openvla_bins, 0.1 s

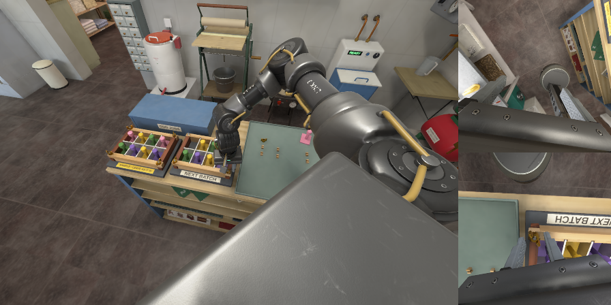R -5 74 768, 0 60 80, -100 5 -3, 37. L -603 201 159, 0 61 80, 81 -47 36, 110. Base. Head -36 53. Camera 1607, 0 -61 -80

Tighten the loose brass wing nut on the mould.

128 128 128 128 128 128 1 128 128 128 128 128 128 255 128 128 128 128 128
